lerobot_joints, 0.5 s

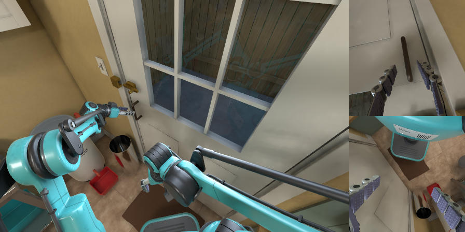R joints -38 -16 121 0 90 38, 257 -2 1026, 0 0 -100, 0 100 0, 116. L joints 12 39 127 45 65 -67, 740 157 1023, 54 -54 -64, 70 71 0, 52. Torso joints 163. Camera 52 -13 1670, 67 -12 -73, -17 -98 0
{"right_j1.pos": -37.9, "right_j2.pos": -15.6, "right_j3.pos": 120.9, "right_j4.pos": -0.1, "right_j5.pos": 90.0, "right_j6.pos": 38.0, "right_grip.pos": 100, "left_j1.pos": 11.6, "left_j2.pos": 38.5, "left_j3.pos": 127.1, "left_j4.pos": 44.9, "left_j5.pos": 64.8, "left_j6.pos": -66.9, "left_grip.pos": 45, "t1.pos": 163.3}

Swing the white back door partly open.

{"right_j1.pos": -38.0, "right_j2.pos": -15.6, "right_j3.pos": 121.0, "right_j4.pos": -0.1, "right_j5.pos": 90.0, "right_j6.pos": 38.0, "right_grip.pos": 100, "left_j1.pos": 7.7, "left_j2.pos": 46.6, "left_j3.pos": 129.2, "left_j4.pos": 43.6, "left_j5.pos": 62.3, "left_j6.pos": -63.8, "left_grip.pos": 3, "t1.pos": 163.2}
